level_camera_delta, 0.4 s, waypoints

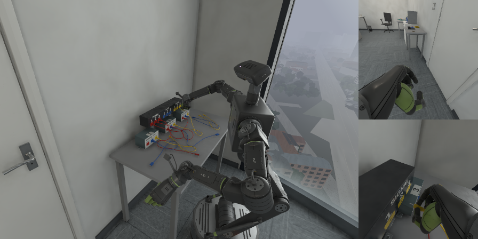R 62 724 1590, -35 91 21, 51 0 86, 0, tips 19 35 106, 19 56 108, 7 45 64, -10 42 57, -22 41 52. L -104 697 579, -56 77 30, 47 0 88, 12, tips 17 -28 106, 18 -66 108, 7 -44 74, -10 -41 66, -21 -39 60. Base. Camera 1609, 2 46 89, 100 -5 0

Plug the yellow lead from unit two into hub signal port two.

R481504510t500504498i501496497m500500500r500500500l500500500 L500500500500500500500t500500500m500500500r500500500l500500500 B500500500
